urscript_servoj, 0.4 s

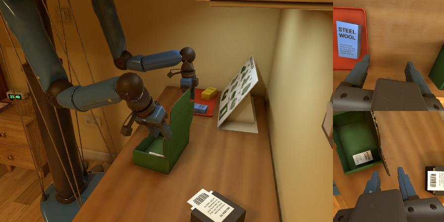R joints 7 18 95 28 -102 -82, 576 -168 212, 20 44 -87, 98 -14 16, 38. L joints 11 9 97 2 -100 -9, 499 291 118, 9 -1 -100, 3 -100 1, 75. Torso joints 753. Base. Camera 900 -816 679, -38 80 -47, 90 43 0
servoj([0.1137, 0.3168, 1.6661, 0.4958, -1.7853, -1.4297]) # right
rq_move(151) # right
servoj([0.1921, 0.1487, 1.6862, 0.0272, -1.7512, -0.1511]) # left
rq_move(50) # left
set_torso([0.753])
set_base([0.000, 0.000, 0.0000])

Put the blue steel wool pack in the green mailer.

servoj([0.4200, 0.2329, 1.5740, 0.0370, -1.7282, -0.3766]) # left
set_base([0.000, 0.000, 0.0003])
